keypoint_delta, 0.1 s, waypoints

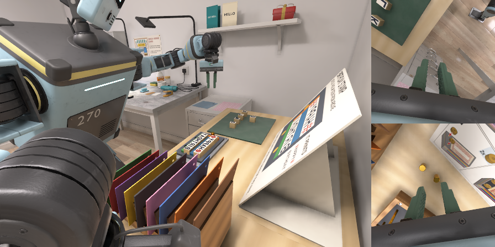R -95 293 90, -1 100 1, 37 1 -93, 29. L 118 207 907, -1 100 0, -98 -1 19, 20. Base. Camera 366, -3 41 91, 100 7 0

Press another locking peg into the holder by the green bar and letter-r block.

R501516489500500497504500499 L500501500501501501501500501 B500500500
